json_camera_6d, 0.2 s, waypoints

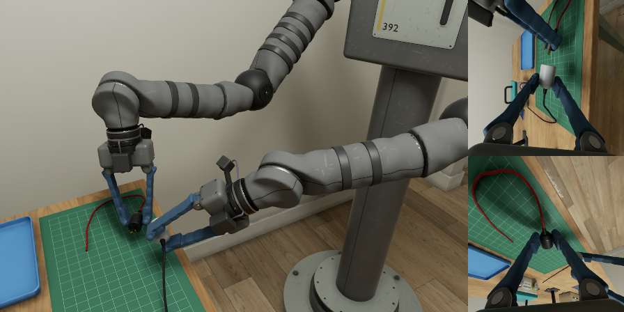R -203 128 794, 6 95 30, 100 -5 -3, 26. L -134 151 708, -85 44 28, 52 64 56, 29. Camera 596, 0 -84 -54
{"right": {"position": [-0.203, 0.128, 0.794], "rotation": [0.016, -0.304, 0.953, 0.998, -0.051, -0.033], "gripper": 0.026}, "left": {"position": [-0.134, 0.151, 0.708], "rotation": [-0.068, -0.623, 0.779, 0.521, 0.644, 0.560], "gripper": 0.029}}

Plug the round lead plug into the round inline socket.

{"right": {"position": [-0.185, 0.112, 0.797], "rotation": [-0.072, -0.286, 0.955, 0.971, -0.238, 0.002], "gripper": 0.000}, "left": {"position": [-0.138, 0.151, 0.712], "rotation": [-0.029, -0.604, 0.797, 0.496, 0.683, 0.536], "gripper": 0.019}}
